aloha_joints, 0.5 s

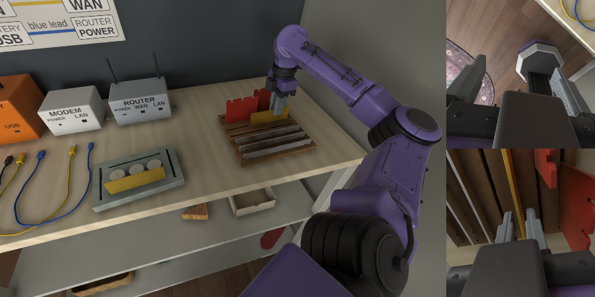R joints 130 88 64 86 -43 -129 -22, 431 -581 66, 0 0 -100, 91 -41 1, 18. L joints 157 32 33 76 2 -120 59, 511 297 264, 0 0 -100, 0 -100 0, 94. Torso joints 629. Base. Head -42 46. Camera 110 -54 486, 52 -47 -72, -67 -74 0
[2.738, 0.555, 0.571, 1.326, 0.037, -2.090, 1.038, 1.00, 2.261, 1.535, 1.111, 1.493, -0.757, -2.257, -0.381, 0.19, 0.629, 0.000, 0.000, 0.000, -0.733, 0.802]

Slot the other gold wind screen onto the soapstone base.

[2.738, 0.555, 0.571, 1.326, 0.037, -2.090, 1.038, 1.00, 2.249, 1.545, 1.100, 1.503, -0.784, -2.217, -0.405, 0.19, 0.629, 0.000, 0.000, 0.000, -0.732, 0.802]
